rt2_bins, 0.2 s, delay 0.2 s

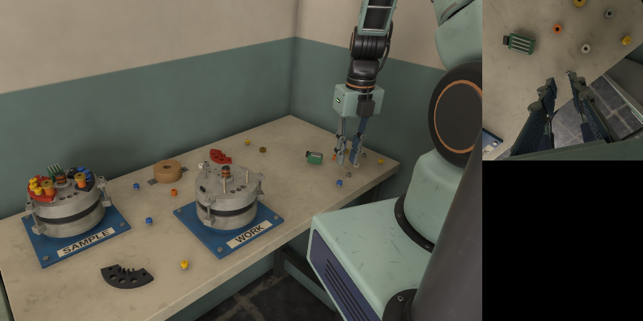R 454 -134 62, 0 0 -100, -11 -99 0, 25. Base. Camera -203 349 513, 82 -25 -52, -29 -96 0

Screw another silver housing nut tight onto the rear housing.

0 129 128 128 129 128 129 208 128 128 128
